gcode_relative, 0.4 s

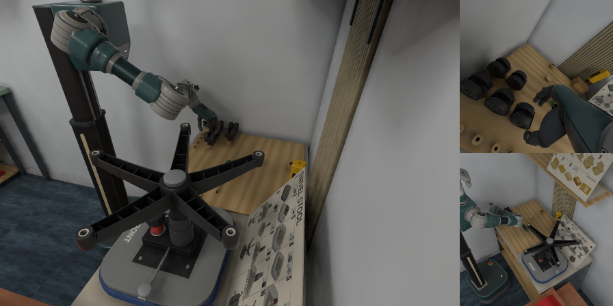R 425 97 829, 0 -1 -100, 98 -19 0, 61, tips 15 9 124, 24 84 125, 6 85 125, -10 41 66, -22 39 60. Base. Camera 592 -955 1429, -5 82 -57, 100 7 2

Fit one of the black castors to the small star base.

G91 G1 X4.8 Y0.4 Z-29.1 A0.3 B0.0 C0.3 S61.3
